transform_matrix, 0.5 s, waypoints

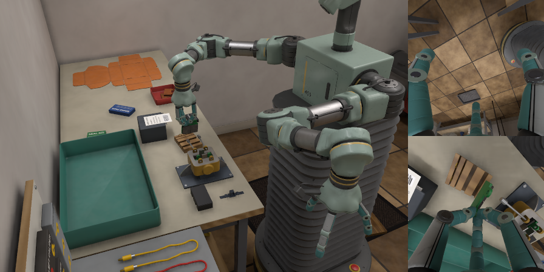R 499 -286 134, 0 0 -100, -1 100 0, 0, tips 0 -6 145, 2 5 143, -3 5 144. L 426 458 217, 0 0 -100, 0 -100 0, 142, tips 0 82 147, 71 -41 147, -71 -41 147. Base. Camera 942 894 903, -34 -76 -55, -90 43 -4
right matrix: -1.000 -0.007 0.000 0.499 -0.007 1.000 0.005 -0.286 0.000 0.005 -1.000 0.134; gripper: 0.000; thumb: 0.000 -0.006 0.145; index: 0.002 0.005 0.143; middle: -0.003 0.005 0.144
left matrix: 1.000 0.000 -0.002 0.426 0.000 -1.000 -0.002 0.458 -0.002 0.002 -1.000 0.217; gripper: 0.142; thumb: 0.000 0.082 0.147; index: 0.071 -0.041 0.147; middle: -0.071 -0.041 0.147
base: 0.000 0.000 0.000

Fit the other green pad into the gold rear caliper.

right matrix: -0.998 0.063 0.012 0.512 0.062 0.997 -0.043 -0.187 -0.014 -0.042 -0.999 0.169; gripper: 0.045; thumb: 0.000 0.024 0.120; index: -0.029 -0.017 0.107; middle: 0.030 -0.017 0.105
left matrix: 1.000 0.000 0.000 0.425 0.000 -1.000 0.000 0.459 0.000 0.000 -1.000 0.217
